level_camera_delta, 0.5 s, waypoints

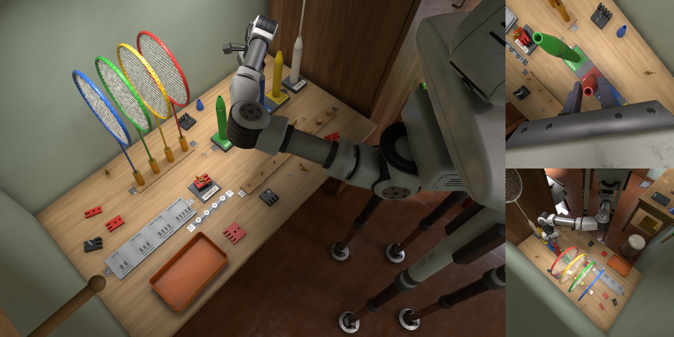R -38 887 857, -33 94 -10, -28 0 96, 28. Base. Camera 1092, 0 85 52, 100 0 0

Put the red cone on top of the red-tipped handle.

R500501500500500500523 B500500500
